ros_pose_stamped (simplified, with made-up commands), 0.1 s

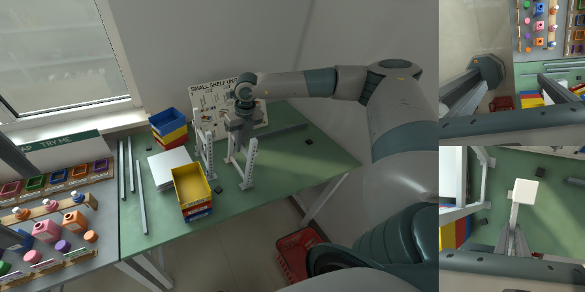R 567 -341 170, 0 0 -100, -4 -100 0, 12. L 423 200 408, 0 0 -100, 100 -1 0, 128. Base. Head -26 45. Camera 130 -37 702, 64 -31 -71, -44 -90 0
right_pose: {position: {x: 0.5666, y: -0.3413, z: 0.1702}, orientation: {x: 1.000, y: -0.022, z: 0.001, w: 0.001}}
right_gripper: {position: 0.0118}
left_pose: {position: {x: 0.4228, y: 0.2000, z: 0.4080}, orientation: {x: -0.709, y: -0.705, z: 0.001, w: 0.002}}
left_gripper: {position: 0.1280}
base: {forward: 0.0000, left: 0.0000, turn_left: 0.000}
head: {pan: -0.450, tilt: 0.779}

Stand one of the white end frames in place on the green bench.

right_pose: {position: {x: 0.5671, y: -0.3405, z: 0.1691}, orientation: {x: 1.000, y: -0.022, z: 0.001, w: 0.001}}
right_gripper: {position: 0.0004}
left_pose: {position: {x: 0.4226, y: 0.2003, z: 0.4079}, orientation: {x: -0.709, y: -0.705, z: 0.002, w: 0.002}}
